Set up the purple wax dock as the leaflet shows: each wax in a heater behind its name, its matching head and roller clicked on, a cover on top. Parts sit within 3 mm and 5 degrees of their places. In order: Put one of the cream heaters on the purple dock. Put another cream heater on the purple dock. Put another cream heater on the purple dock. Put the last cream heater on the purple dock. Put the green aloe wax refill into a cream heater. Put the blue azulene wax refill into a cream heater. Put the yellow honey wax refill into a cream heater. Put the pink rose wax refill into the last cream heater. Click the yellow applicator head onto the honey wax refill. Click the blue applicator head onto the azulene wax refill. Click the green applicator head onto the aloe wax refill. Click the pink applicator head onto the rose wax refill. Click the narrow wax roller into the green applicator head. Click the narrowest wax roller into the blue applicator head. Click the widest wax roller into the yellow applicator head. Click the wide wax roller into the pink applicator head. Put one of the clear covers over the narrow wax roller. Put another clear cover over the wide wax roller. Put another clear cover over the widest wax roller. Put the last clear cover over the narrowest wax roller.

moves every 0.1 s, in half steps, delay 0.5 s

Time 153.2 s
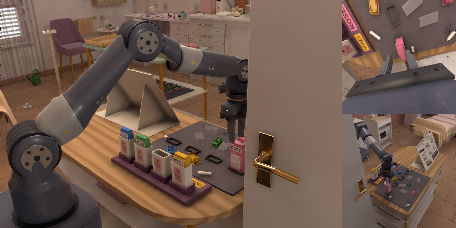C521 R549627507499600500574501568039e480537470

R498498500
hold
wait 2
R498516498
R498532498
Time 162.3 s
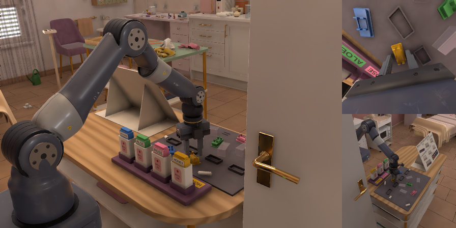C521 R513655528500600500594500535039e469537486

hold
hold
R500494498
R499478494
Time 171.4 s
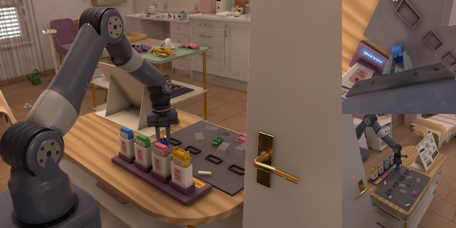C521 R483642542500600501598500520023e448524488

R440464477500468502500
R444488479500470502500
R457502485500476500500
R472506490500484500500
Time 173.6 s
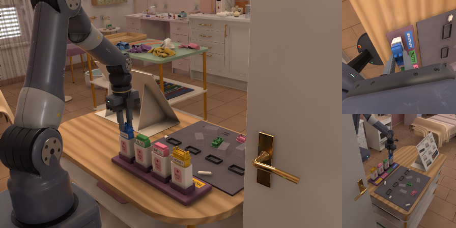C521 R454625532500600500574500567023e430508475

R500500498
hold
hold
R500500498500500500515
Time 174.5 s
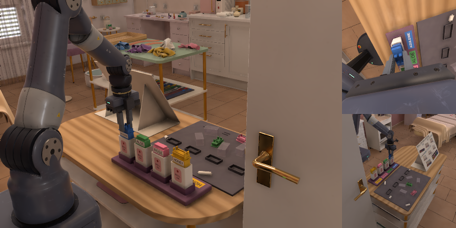C521 R454625532500600500574500567023e430508474

R500486498
R500464498
R512444502500506500503
R533434507500516500500
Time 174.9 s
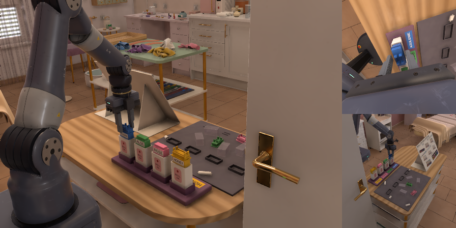C521 R454625532500600500574500567038e430508474

R553452514500526502500
R566492518500532502500
R574522521502536500500
R576532522502536500500
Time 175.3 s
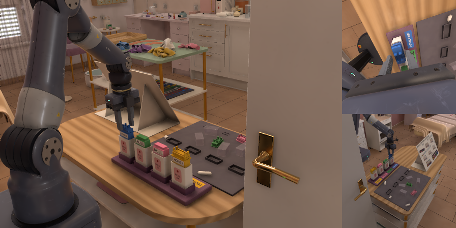C521 R455620532500600500574500567038e429507471

R574534521502536500500
R576536520502536500500
R574534523502536500500
R574534523502536500500
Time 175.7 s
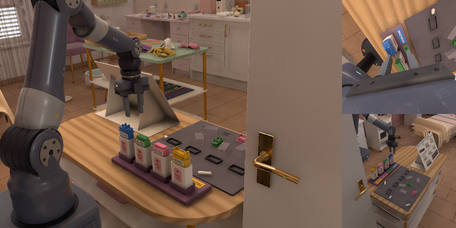C521 R467613536499600501587500550041e435509474

R576534520502536500500
R576534520502536500500
R572534521502536500500
R574534521502536498500
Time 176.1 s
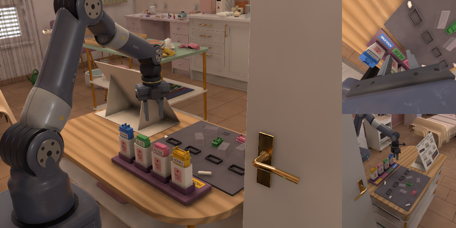C521 R484621541499600502597500524041e446517481

R574534521502536498500
R576534520502538498500
R574532521502536500500
R574532521504536499500
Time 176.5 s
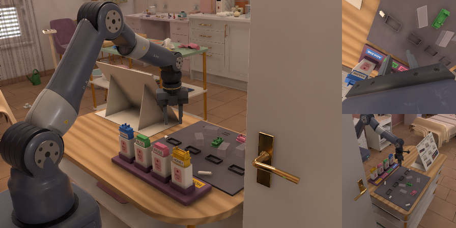C521 R500629546499600503600501496041e457529488

R574534523504536497500
R574534523502536498500
R566532518502532498500
R549526513502522498500
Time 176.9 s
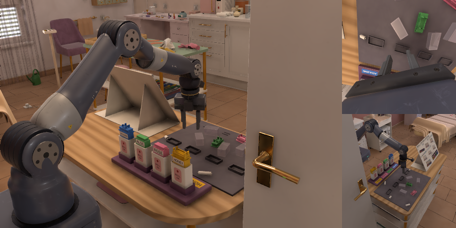C521 R517637551501600503595500468041e467543493

R530516507502514500500
R511506502
hold
hold
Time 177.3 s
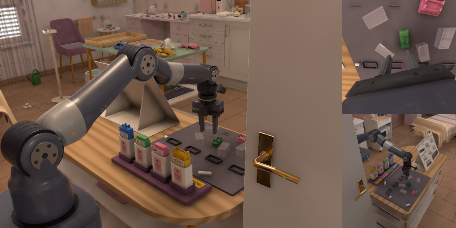C521 R533645556502600504583500444041e476563496

hold
hold
R498498498
hold
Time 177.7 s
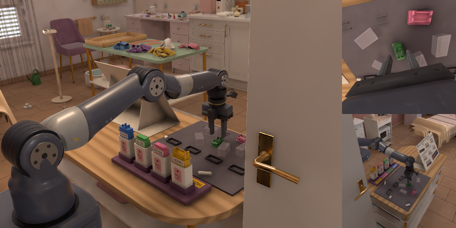C521 R539648558503600505577501437041e478572497

R498498498
R498498498
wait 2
R498514498
R498530498498502500500
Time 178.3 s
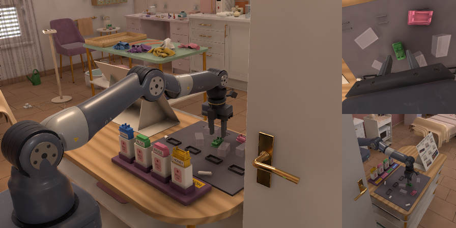C521 R539648558503600505578501437041e478571497

R498536498
R500532498
R500518498
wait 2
R498498498500500500460
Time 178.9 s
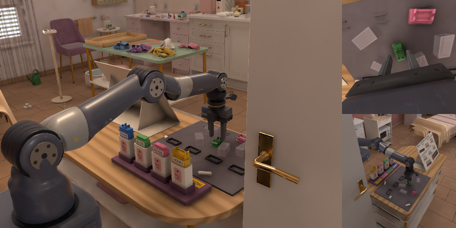C521 R538653558503600504577500436041e478575498

hold
hold
hold
hold
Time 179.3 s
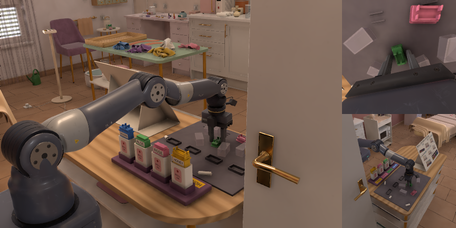C521 R538656558503600504577500436041e478577498

hold
hold
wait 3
R499496496
R491480491500494500500
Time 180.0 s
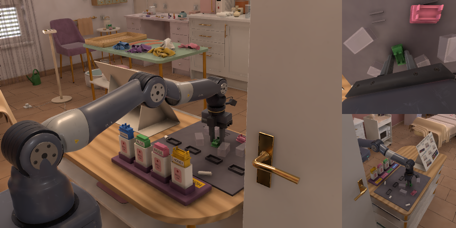C521 R538656558503600504577500436024e478577498

R480460487500488500500
R464446477502480500500
R450446465500470500500
R443454462500466500500
R439464463500466500500
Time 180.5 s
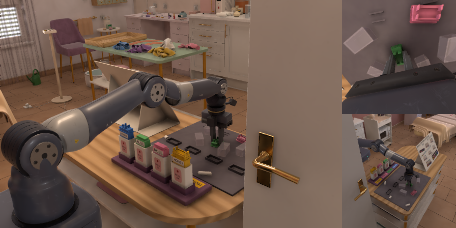C521 R538656558503600503577500437023e478574498

R439468461500466500500
R441470461498466500500
R441470461498464500500
R441470463498466502500
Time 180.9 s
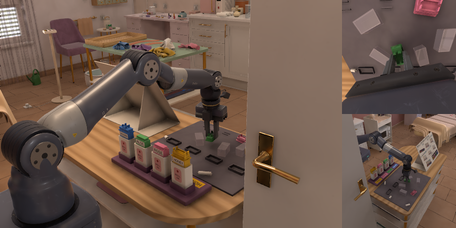C521 R530645553503600505588500452023e472551493

R441470463500466502500
R441470463500466500500
R443470462500466500500
R443470462500466500500
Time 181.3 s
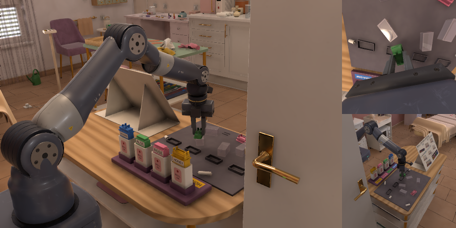C521 R517638544502600505597499477023e464534487

R441470461498466500500
R439470461498464500500
R441472463500464502500
R441472461500466502500
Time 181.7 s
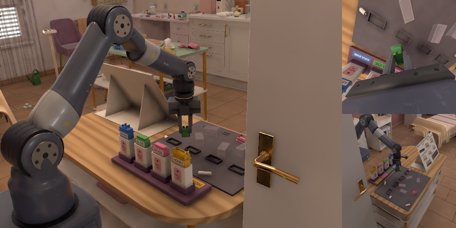C521 R504632537500600505600500503023e456523481

R443472460500466500500
R443474462500466500500
R444482464498466500500
R446490466498468500500
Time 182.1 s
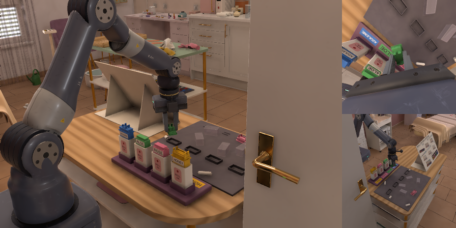C521 R491625528499600505595499530023e447513474

R457498472500476500500
R473506480500484502500
R488506490500492502500
hold
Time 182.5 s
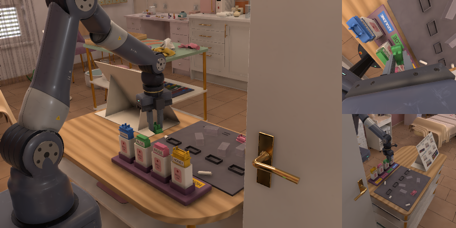C521 R478620520498600505584499554023e438506465

R500498498500500500500
hold
hold
hold
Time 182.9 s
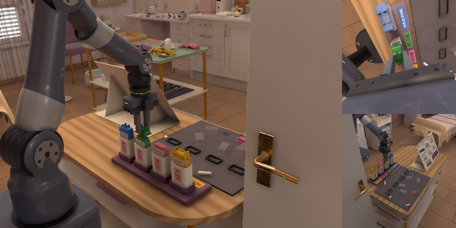C521 R470620515497600504574500567023e434504462

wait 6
R502500500
hold
R500500498
hold
hold
hold
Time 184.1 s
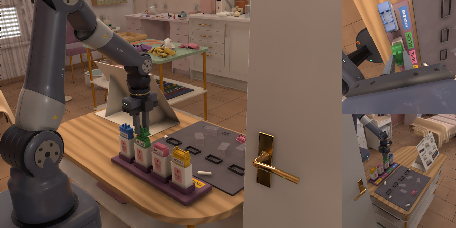C521 R470620515497600504574500567023e434504462

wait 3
R500510498
R500520498
R500524498500502500500
R500522498
R500528498
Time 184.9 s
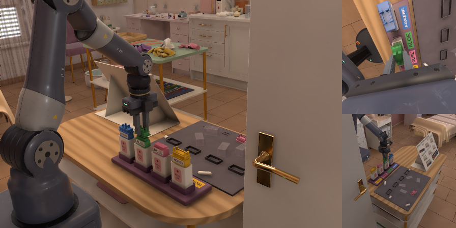C521 R470620515497600504574500567023e434504462

R500534498
hold
hold
R499514496
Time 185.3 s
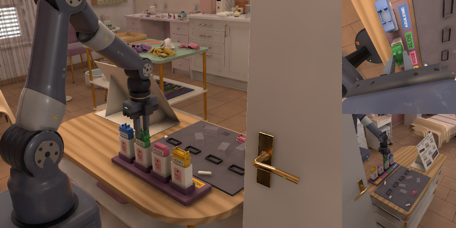C521 R470624515497600504575499567023e436505464

R499504496
R500500498
hold
hold
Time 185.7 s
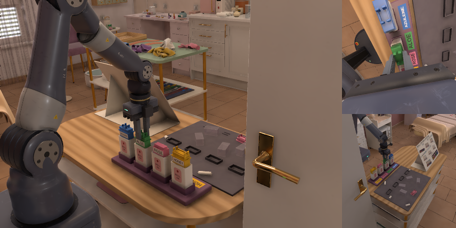C521 R470625515497600504575499567023e436506465

hold
R500502498500500500515
hold
R500500498
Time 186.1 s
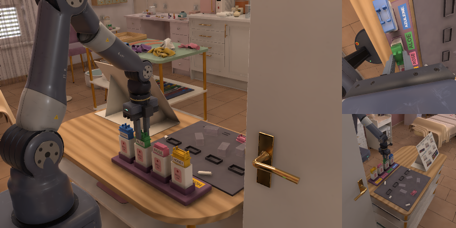C521 R470625515497600504575500567023e436506465

hold
R500486498
R500464498500502500500
R515454506502510502534
R542462520505522503500
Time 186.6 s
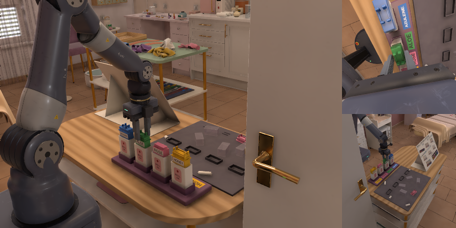C521 R470625515497600504575500567038e436506465

R559478529505530505500
R564494530505532505500
R562504531507532503500
R559510529507532503500
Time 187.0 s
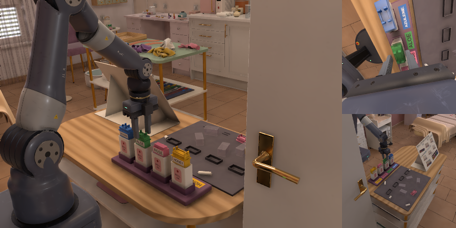C521 R470621515497600504575500566038e435505463

R559514529509532503500
R563520528508534501500
R562522531508534501500
R562524531508532501500
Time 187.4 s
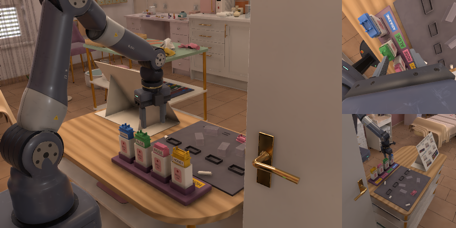C521 R483616522495599509588500547071e442508466

R561524529508532501500
R561524529508532499500
R563524528508532499500
R561522529508532499500
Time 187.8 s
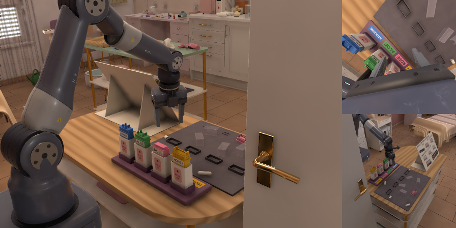C521 R497620528496599516597500523072e451514471

R561522529508534499500
R561522529508532499500
R563524528508532497500
R563522528508532497500
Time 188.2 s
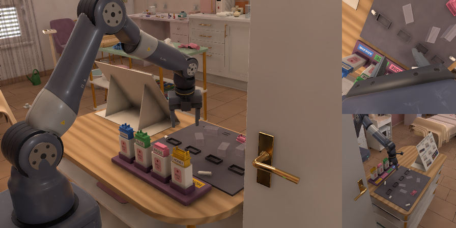C521 R510626535500598522600500499072e459521476

R561522527508532497500
R563524526507534495500
R563522526507532495500
R563522528507532495500
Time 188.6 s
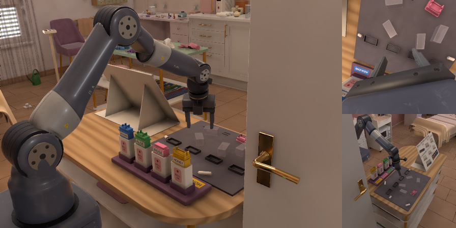C521 R524631542507596526596501474072e467531480

R563522526507532495500
R561522527507532495500
R563522526505532493500
R563524526505532493500
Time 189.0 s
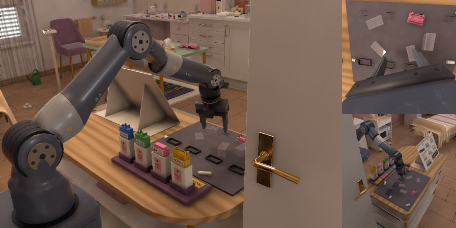C521 R538637549516595528587500450072e473541485

R554520522505530493500
R543516517503524495500
R528510512501514496500
R511504504502504498500
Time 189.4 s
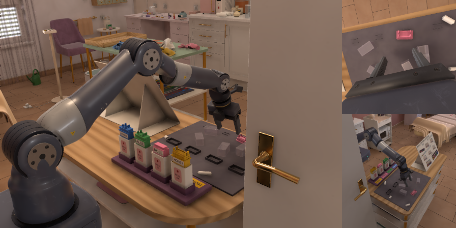C521 R553642555526593527572500430072e479556489

hold
hold
hold
hold
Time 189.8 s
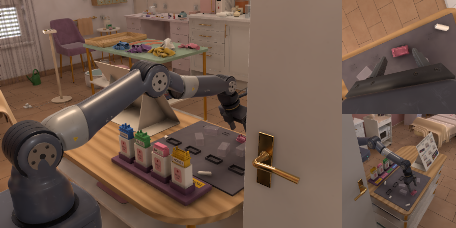C521 R564647560534591523556500417072e482572493

hold
R498498498
hold
hold
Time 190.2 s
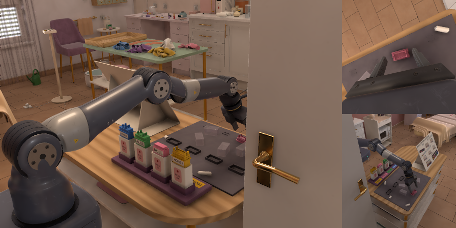C521 R565647560535591524556500417072e482572493

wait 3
R500514498500502500500
R502530500
R502538500
R500530500
R500518498
hold
hold
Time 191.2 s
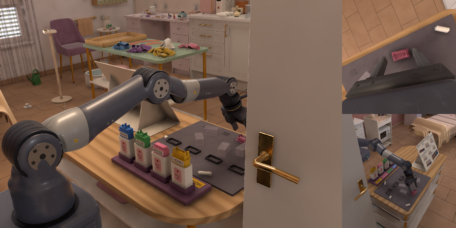C521 R565650560535591523555500417072e482575493

R498496498500500500460
R498498498500500500460
R498498500500500500460
R500498498500500500460
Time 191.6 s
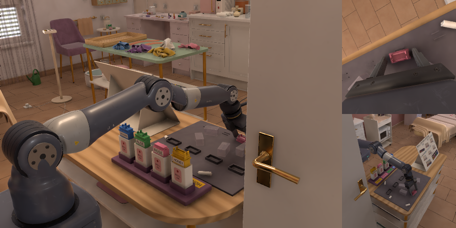C521 R565656560535591523555500417072e483579493

R500498498500500500460
R500498498500500500490
R498496498500500500490
R488478490500500500490
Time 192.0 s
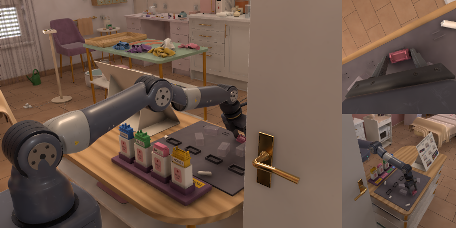C521 R565655560535591523555500417055e483579493

R475458480502498500500
R456446464
R440448453500496500500
R428452443498496500500
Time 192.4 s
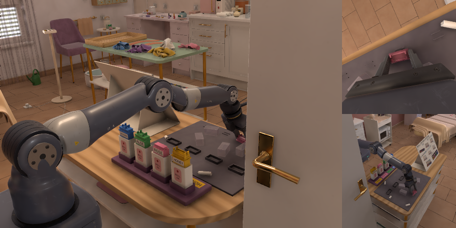C521 R565655560535591523555500417051e483579493

R419460434498496500500
R416466432498496502500
R414466433498494502500
R414466433
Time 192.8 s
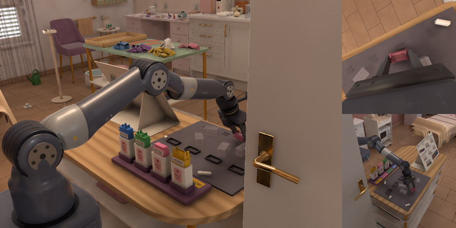C521 R558647555535590525556501417051e478554489

R416468432500496500500
R417468434500494500500
R416468432498494502500
R416466432498496502500
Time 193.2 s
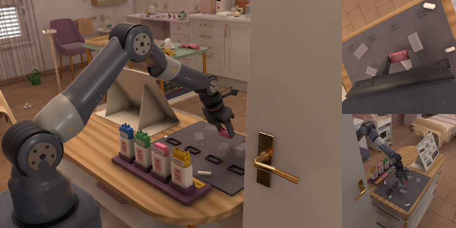C521 R541638541535590525559500419051e467531481

R416466432498496502500
R416466432498494500500
R417468434
R417470434500496502500
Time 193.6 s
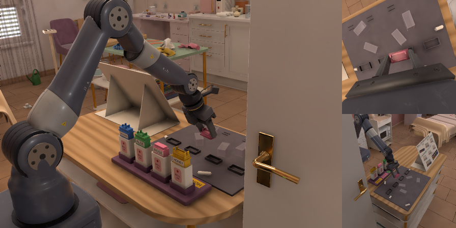C521 R522630527534590527562500422051e455516470

R419476436500494502500
R433488446
R453502461
R475506480498498502500
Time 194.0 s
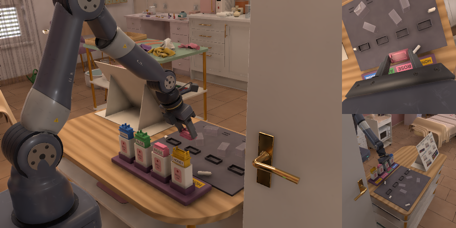C521 R504623512533590528565500424051e440505458

hold
hold
hold
hold
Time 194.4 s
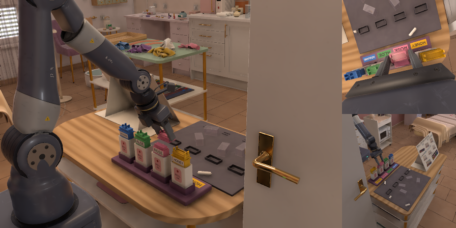C521 R488619500532590529567500426051e428500447

hold
hold
R502500500
hold
